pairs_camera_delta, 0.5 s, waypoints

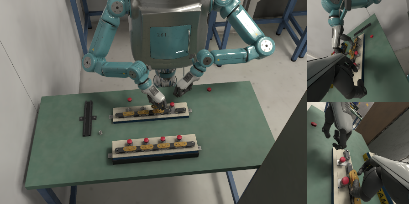R 19 25 1406, 0 63 78, 78 49 -40, 9, tips 18 30 106, 18 63 108, 6 44 63. L 146 -38 1463, 1 63 77, 80 -47 38, 15, tips 17 -26 107, 17 -68 108, 6 -43 74. Base. Camera 1170, -1 -63 -78

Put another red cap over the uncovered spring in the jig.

R: position x=+68 y=+1 z=-1 rotation rx=-0.1 ry=+0.0 rz=-0.1 grip=-9 thumb thumb_x=+1 thumb_y=+5 thumb_z=-2 index index_x=+1 index_y=-7 index_z=-3 middle middle_x=+0 middle_y=+0 middle_z=+0 | L: position x=+111 y=-37 z=+43 rotation rx=+0.3 ry=+8.1 rz=+9.4 grip=-1 thumb thumb_x=+0 thumb_y=+0 thumb_z=+0 index index_x=+0 index_y=+0 index_z=+0 middle middle_x=+0 middle_y=+0 middle_z=+0
